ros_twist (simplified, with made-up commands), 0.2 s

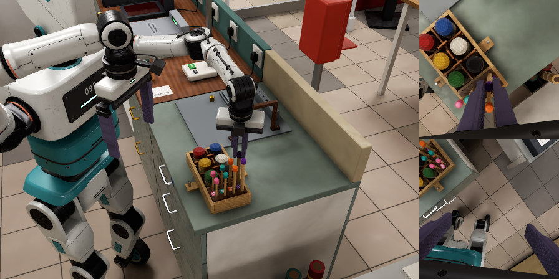R 410 -158 422, 0 0 -100, 0 -100 0, 128. L 563 137 186, -4 14 -99, 96 29 0, 14. Base. Camera 905 -733 1024, -35 68 -64, 89 45 -1

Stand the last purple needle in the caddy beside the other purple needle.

right_twist: {linear: {x: 0.000, y: 0.000, z: 0.000}, angular: {x: 0.00, y: 0.00, z: 0.00}}
right_gripper: {position: 0.128}
left_twist: {linear: {x: 0.000, y: 0.000, z: -0.002}, angular: {x: 0.00, y: 0.00, z: 0.00}}
left_gripper: {position: 0.029}
cmd_vel: {linear: {x: 0.000, y: 0.000}, angular: {z: 0.00}}
